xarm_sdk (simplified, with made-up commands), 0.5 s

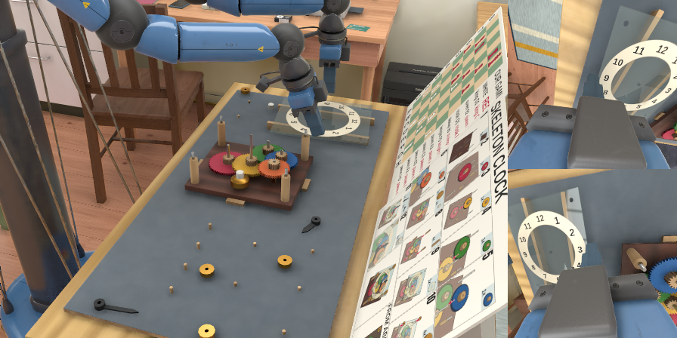R 617 103 62, 31 18 -94, 12 -98 -15, 0. L 599 318 62, 3 0 -100, 13 -99 1, 0. Base. Camera 822 -965 685, -26 79 -56, 95 31 0
right.set_servo_cartesian([617.5, 103.1, 61.5, -171.1, -18.8, 4.1])
right.set_gripper_position(0)
left.set_servo_cartesian([599.0, 317.8, 62.5, 179.6, -1.6, 7.3])
left.set_gripper_position(0)
base.move(0.0, 0.0, 0.0)

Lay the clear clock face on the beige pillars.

right.set_servo_cartesian([617.8, 102.3, 51.0, -168.3, -20.9, 0.6])
left.set_servo_cartesian([599.2, 320.8, 53.5, 179.6, -0.6, 5.3])
base.move(-0.2, 0.0, 0.0)
